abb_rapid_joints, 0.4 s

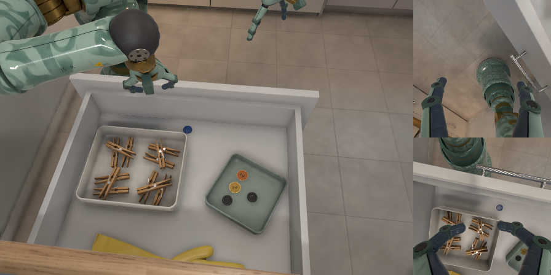R joints 120 40 -92 103 121 -96 5, 381 -90 148, -21 12 -97, 50 87 0, 34, tips 0 -24 85, 0 22 85. L joints 106 49 -67 103 -80 115 -33, 409 181 172, 0 0 -100, 0 -100 0, 83, tips 0 50 96, 0 -49 97. Torso joints 204. Camera 730 -233 591, -40 30 -87, 63 78 -1
T_ROB_R: MoveAbsJ [119.7,40.0,-91.8,102.8,120.7,-95.7,5.1], vmax, fine, tool0;
T_ROB_R: g_MoveTo 34.3;
T_ROB_R: Set_thumb [0.0,-23.7,84.7];
T_ROB_R: Set_index [0.0,21.5,85.2];
T_ROB_L: MoveAbsJ [106.2,48.9,-67.3,103.4,-79.6,115.0,-32.5], vmax, fine, tool0;
T_ROB_L: g_MoveTo 83.2;
T_ROB_L: Set_thumb [0.0,49.7,96.4];
T_ROB_L: Set_index [0.0,-49.3,96.7];
Set_torso [203.8];

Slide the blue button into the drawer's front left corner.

T_ROB_R: MoveAbsJ [109.9,39.3,-96.2,96.5,120.6,-80.7,17.9], vmax, fine, tool0;
T_ROB_R: g_MoveTo 28.8;
T_ROB_R: Set_thumb [0.0,-20.1,84.1];
T_ROB_R: Set_index [0.0,20.1,85.1];
T_ROB_L: MoveAbsJ [106.2,49.0,-67.3,103.4,-79.5,115.1,-32.5], vmax, fine, tool0;
